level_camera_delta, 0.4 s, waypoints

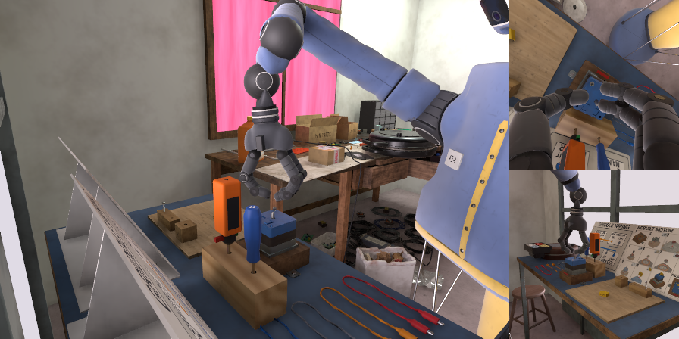R 45 257 705, 11 99 -2, 91 -11 -41, 16, tips 0 -20 158, 15 19 160, -15 18 160. Base. Camera 401, 0 26 97, 100 0 0

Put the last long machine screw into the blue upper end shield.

R370480570493501547499t500500500i500500500m500500500 B500500500
